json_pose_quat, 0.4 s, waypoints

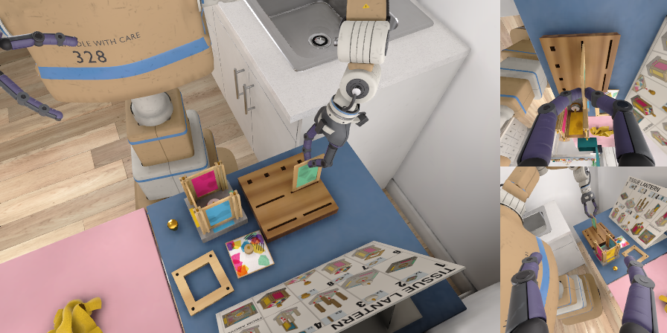R 273 -67 429, 8 82 -56, 94 -25 -23, 126, tips 0 -74 146, 0 74 147. L 391 379 163, 7 -33 -94, 98 20 0, 0, tips 0 8 145, 0 -8 146. Base. Camera 800 174 872, -51 8 -85, 22 98 -4
{"right": {"position": [0.273, -0.067, 0.429], "rotation": [0.361, -0.732, -0.496, -0.296], "gripper": 0.126, "thumb": [0.000, -0.074, 0.146], "index": [0.000, 0.074, 0.147]}, "left": {"position": [0.391, 0.379, 0.163], "rotation": [0.131, 0.624, 0.763, -0.107], "gripper": 0.000, "thumb": [0.000, 0.008, 0.145], "index": [0.000, -0.008, 0.146]}, "base": [0.000, 0.000, 0.000]}

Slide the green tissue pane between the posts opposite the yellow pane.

{"left": {"position": [0.390, 0.354, 0.205], "rotation": [0.142, 0.544, 0.821, -0.094], "thumb": [0.000, -0.004, 0.139], "index": [0.000, 0.010, 0.137]}}
